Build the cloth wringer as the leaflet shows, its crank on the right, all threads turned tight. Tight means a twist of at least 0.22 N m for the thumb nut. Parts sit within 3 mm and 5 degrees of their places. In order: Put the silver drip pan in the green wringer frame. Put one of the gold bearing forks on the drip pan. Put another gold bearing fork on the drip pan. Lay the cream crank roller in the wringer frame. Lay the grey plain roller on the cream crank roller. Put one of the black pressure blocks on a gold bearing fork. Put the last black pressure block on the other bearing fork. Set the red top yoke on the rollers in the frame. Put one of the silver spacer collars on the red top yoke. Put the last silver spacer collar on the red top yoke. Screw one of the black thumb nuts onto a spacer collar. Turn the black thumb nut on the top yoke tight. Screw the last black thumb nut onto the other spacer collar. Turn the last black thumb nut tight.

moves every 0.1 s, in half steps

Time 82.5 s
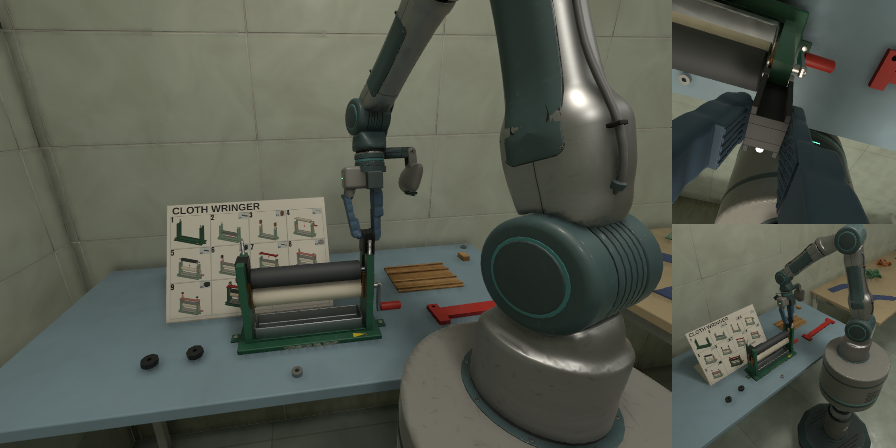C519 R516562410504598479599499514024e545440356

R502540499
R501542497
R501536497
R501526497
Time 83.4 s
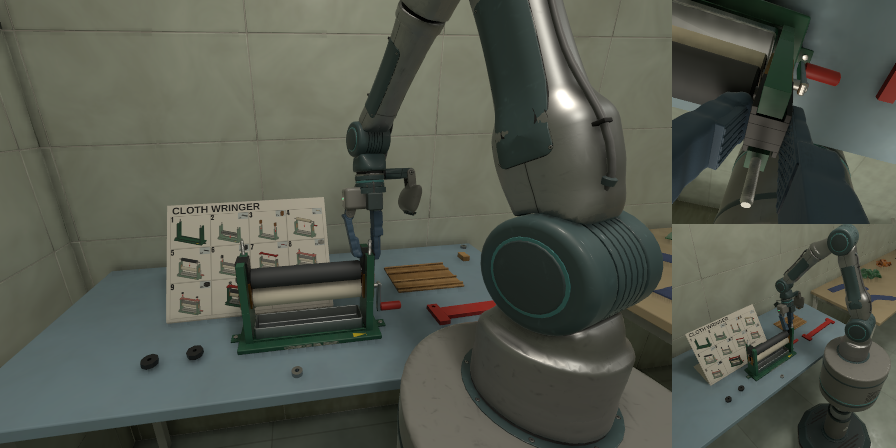C519 R516572410503598479599499514024e542442363

hold
hold
R501498497500498500514
hold
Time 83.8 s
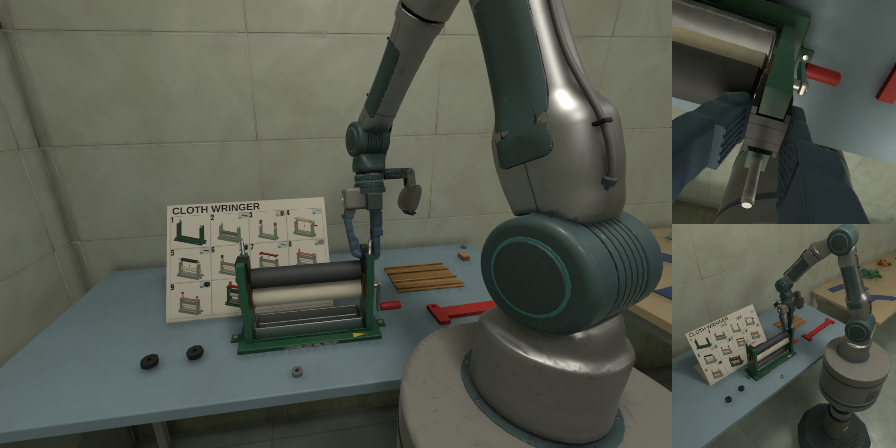C519 R516572410504598479599499514031e542442363

hold
hold
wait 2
R504470500
R509442500500502500521
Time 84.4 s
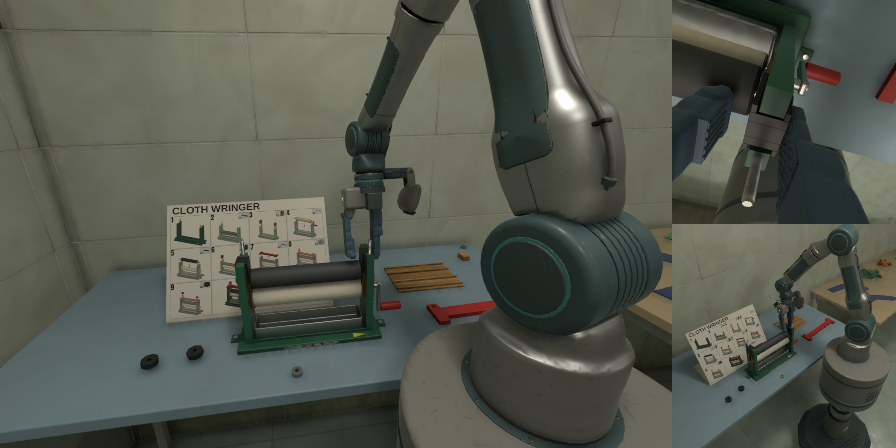C519 R516571410504598479599499515039e543442362

R520424503501508502500
R532428510503516501500
R562456526504530498500
R591488538505546497500
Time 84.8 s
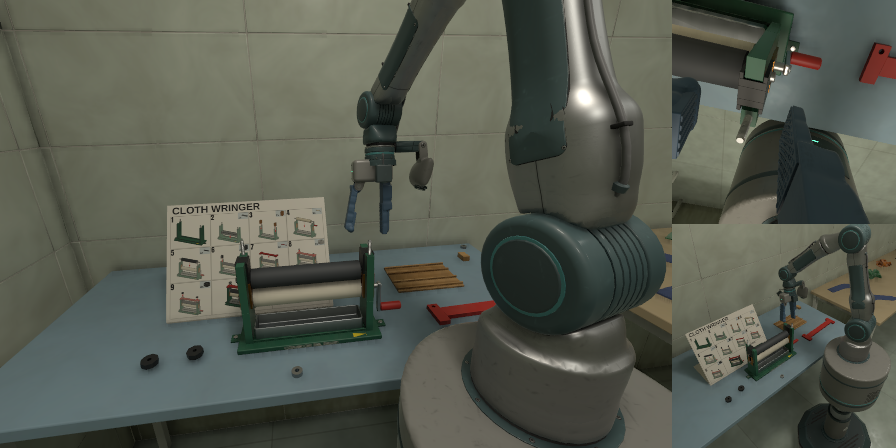C519 R523558413501598481600499503060e549439354

R609512542506554494500
R612520535508556494500
R610528527507554492500
R609536521507554492500
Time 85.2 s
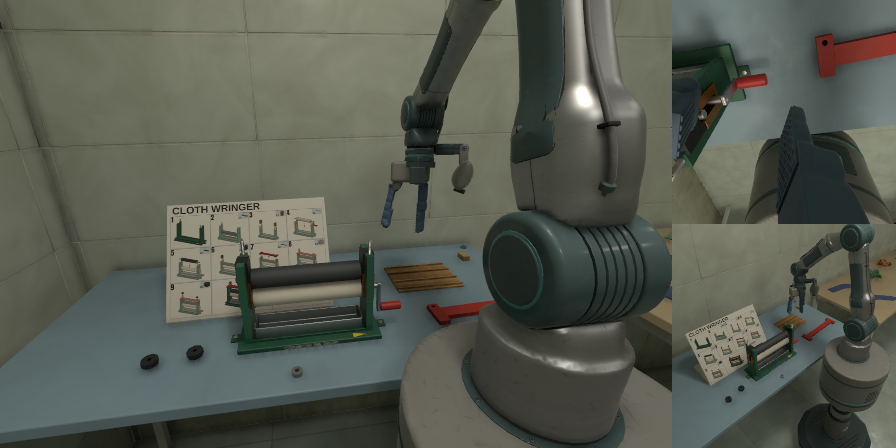C519 R545562421497599485594497465060e555439357

R609544517506556490500
R608550510506556490500
R603558502504554491500
R599564495503554489500
